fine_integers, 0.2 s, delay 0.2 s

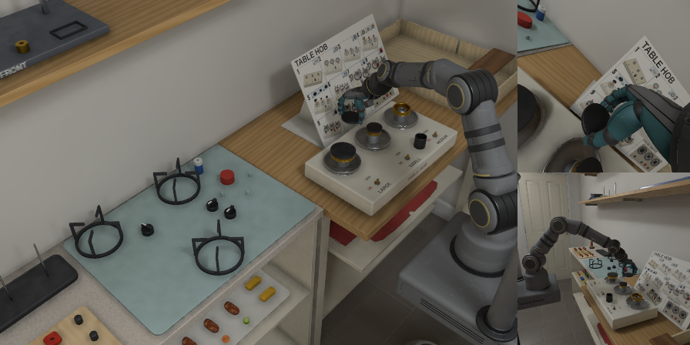R 589 -169 146, 2 1 -100, 100 -3 2, 55, tips 12 3 105, 18 70 105, 3 71 105. Base. Camera -200 998 1159, 53 -52 -66, -72 -70 -3
58885,-16861,14600,22480,21820,364,5456,1219,327,10475,1776,7035,10525,334,7051,10492,0,0,0

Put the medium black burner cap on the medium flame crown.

58877,-16850,14630,22477,21818,356,3977,1341,1729,10466,1755,6183,10493,363,6637,10425,-2242,-9876,-14
